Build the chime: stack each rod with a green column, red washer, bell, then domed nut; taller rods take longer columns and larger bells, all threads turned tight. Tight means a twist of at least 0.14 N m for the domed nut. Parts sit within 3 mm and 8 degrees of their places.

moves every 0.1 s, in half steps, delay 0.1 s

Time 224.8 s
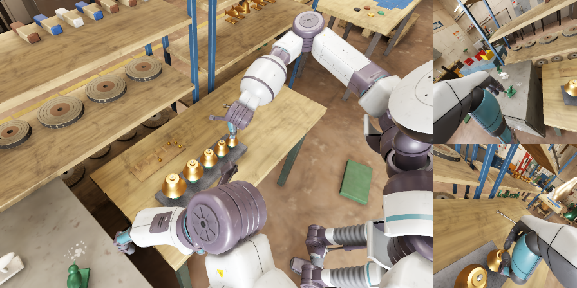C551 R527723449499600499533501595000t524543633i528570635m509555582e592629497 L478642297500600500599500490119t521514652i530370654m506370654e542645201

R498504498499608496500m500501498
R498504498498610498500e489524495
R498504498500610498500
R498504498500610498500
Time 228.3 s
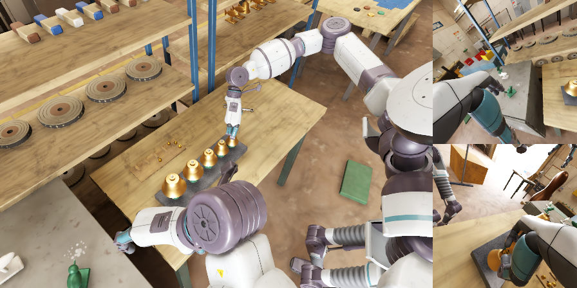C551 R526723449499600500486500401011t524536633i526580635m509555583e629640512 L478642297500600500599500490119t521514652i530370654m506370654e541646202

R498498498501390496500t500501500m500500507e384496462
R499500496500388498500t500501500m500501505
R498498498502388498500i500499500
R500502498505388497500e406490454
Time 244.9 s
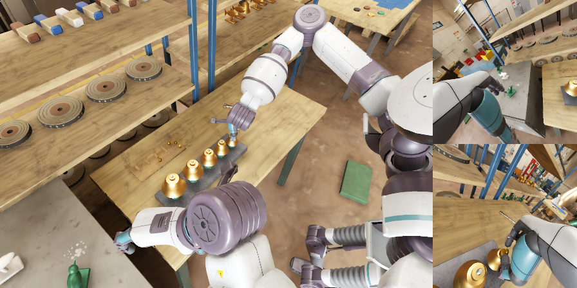C551 R527723448501600499514501599011t525536633i526580635m509554592e593622495 L478642297500600500599500490119t521514652i530370654m506370654e541646202

R500500500
Rt500501500i500498500
R500500500500502500500t500504500i501495500
R500500502
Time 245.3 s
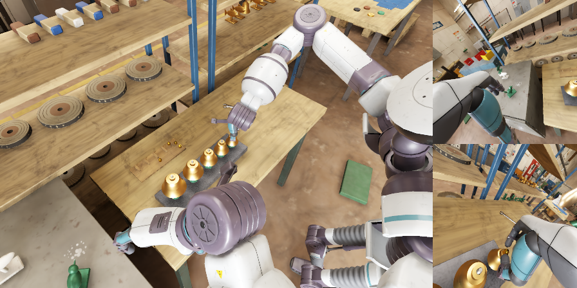C551 R527723448500600499514501599010t525536633i526579635m509554592e593622496 L477642297500600500599500490119t521514652i530370654m506370654e541646202

R500502502500502500500i501495500
R500502500500504500500t499502500i500495500
R500500500t499502500i500495500
R500500500500506500500t500503500i500495500
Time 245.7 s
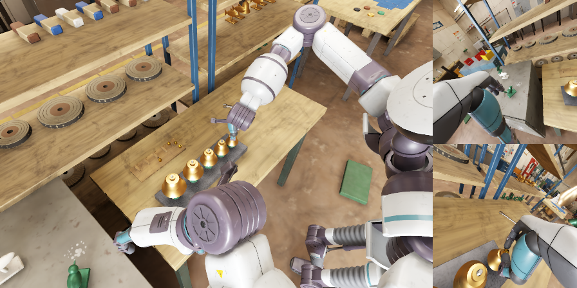C551 R527724448500600499516501599003t524540633i527573635m509554592e593622496 L477642297500600500599500490119t521514652i530370654m506370654e541646202

R500500500500514500500t500504500i500501500
R500500500500524500500t500501500
R500500500500540500500t501506497i502492496m500500499e477504485
R500502500500560498500t502514492i503484492m500500496
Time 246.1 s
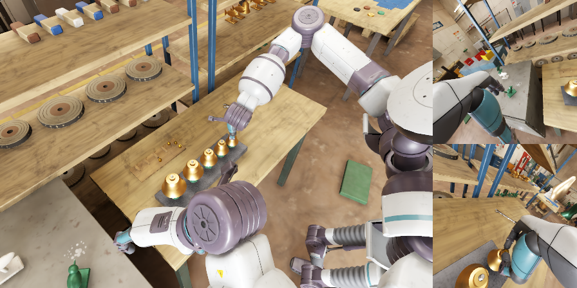C551 R527723448500600499529501596001t524542634i527573635m509554592e591623495 L478642297500600500599500490119t521514652i530370654m506370654e541646202

R500502500500578498500t502512494i502487494
R498502498500590498500t502512494i503486493m500500496
R500502498500584498500t502513494i503486492m500500496e485524495
R500502500500566500500i502485492m500500496
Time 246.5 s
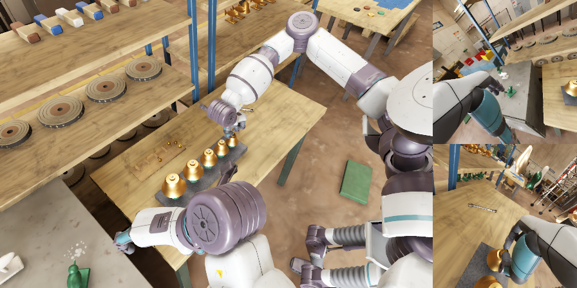C551 R527723448500600500576500565000t524543633i529571636m509554588e586627492 L477642297500600500599500490119t521514652i530370654m506370654e541646202

R500502502500538500500t502514493i500485491m500500496
R500502500
Rt503515492i503484490m500501497
hold
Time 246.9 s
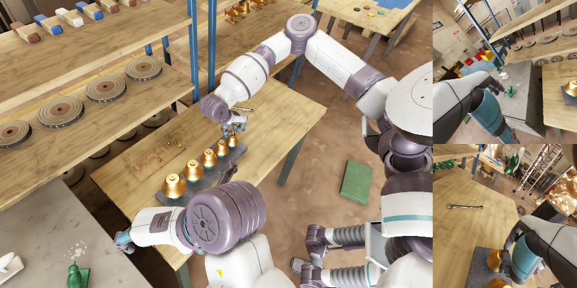C551 R527723448500600500589500545000t523543633i527571636m509554583e586629492 L477642297500600500599500490119t521514652i530370654m506370654e541646202

Rt503516492i502483490
hold
R500502500498504500500t503517491i499484489m500500499
R501502496498520500500
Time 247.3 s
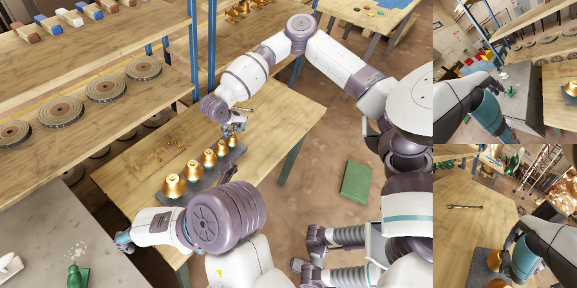C551 R527723448500600500589500545000t523542633i527570636m509555582e586629492 L477642297500600500599500490119t521514652i530370654m506370654e541646202

R501502496500538500500t505519490i504482488m500500498e503504503
R501502496500548500500
R499502496500546500500t505520489i504481487
R498502498500530500500
